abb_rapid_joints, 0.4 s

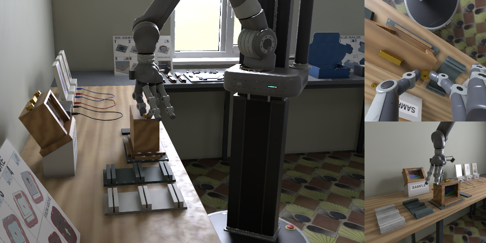R joints 40 24 -2 119 -9 44 -115, 411 -300 179, 1 1 -100, 49 87 2, 19, tips 0 -23 175, 30 113 167, 0 20 178, -30 118 163. Torso joints 778. Base. Camera 1735 382 596, -88 -36 -29, -39 92 2
MoveAbsJ [39.6,23.5,-1.7,118.9,-8.5,43.7,-115.2], vmax, fine, tool0;
g_MoveTo 19.0;
Set_thumb [0.0,-22.7,175.3];
Set_index [30.3,112.9,166.9];
Set_middle [0.0,19.6,177.6];
Set_ring [-30.3,117.6,163.0];
Set_torso [778.4];
Set_base [0.0,0.0,0.0];

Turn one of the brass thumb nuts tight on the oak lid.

MoveAbsJ [30.6,23.6,-11.9,119.4,-1.9,43.1,-75.6], vmax, fine, tool0;
g_MoveTo 4.2;
Set_thumb [0.0,-13.3,172.6];
Set_index [30.3,108.2,169.9];
Set_middle [0.0,5.6,172.7];
Set_ring [-30.3,104.7,171.7];
